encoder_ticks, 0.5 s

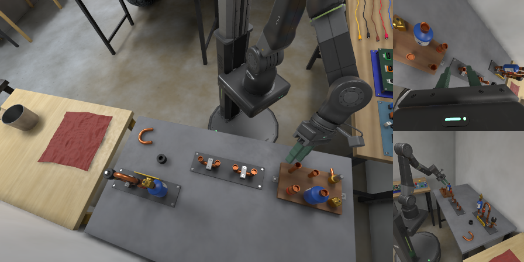R joints 10 19 110 -50 45 36, 459 -237 1002, 16 -58 -80, -24 -81 54, 39. Torso joints 403. Base. Camera 487 -522 1592, -44 13 -89, 54 83 -14
2163,2267,3295,1476,2564,2452,39,403,0,0,2048

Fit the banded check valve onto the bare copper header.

2200,2306,3272,1538,2458,2615,39,403,0,0,2048
